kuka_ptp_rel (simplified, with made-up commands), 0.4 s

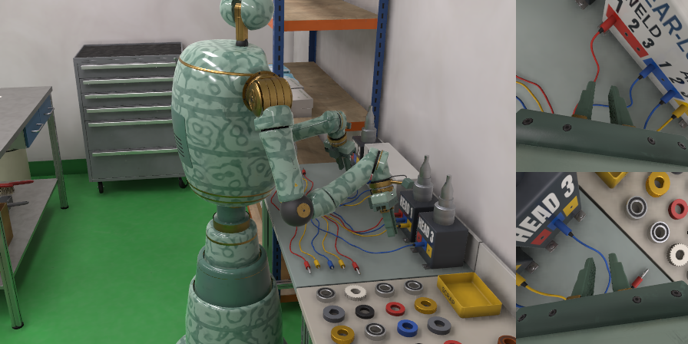R joints 5 23 -4 115 53 -142 104, 375 -392 99, 10 -41 -90, -71 -67 23, 22. L joints 26 2 -37 97 41 -126 103, 471 94 99, 34 14 -93, 40 -92 1, 22. Torso joints 393. Base. Camera -472 -1634 908, 30 87 -39, 94 -33 0

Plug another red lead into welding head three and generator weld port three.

R: PTP_REL {A1 -4.19, A2 -7.23, A3 5.43, A4 2.55, A5 -3.87, A6 -3.19, A7 11.62}
L: PTP_REL {A1 -6.06, A2 0.59, A3 6.84, A4 4.28, A5 -2.46, A6 -5.90, A7 10.96}
